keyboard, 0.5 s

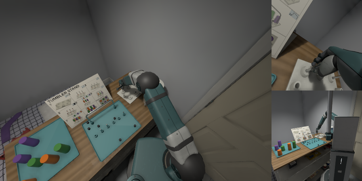R -132 767 615, 0 100 0, -45 0 89, 0, tips 15 39 124, 24 54 125, 6 54 125. Base. Camera 862, 0 79 61, 100 0 0

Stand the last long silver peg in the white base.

> f14 x1
